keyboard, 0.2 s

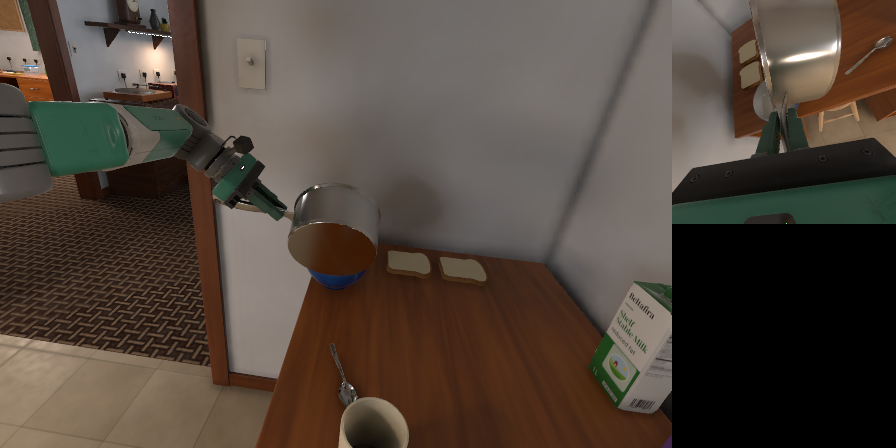R -96 283 631, 76 65 3, -17 24 -96, 12. Base. Camera 477, 3 43 90, 100 -7 0

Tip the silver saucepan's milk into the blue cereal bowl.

> a3 r8 s14 i12 l2 x12
